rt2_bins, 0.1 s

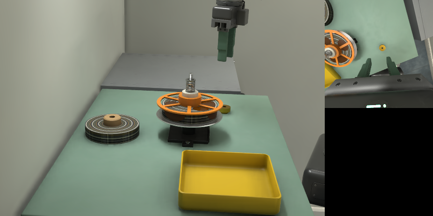R 398 40 158, 1 1 -100, 0 -100 -1, 41. Camera 45 1160 441, 40 -85 -34, -90 -43 2

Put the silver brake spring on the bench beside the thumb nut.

0 130 141 134 129 118 137 160
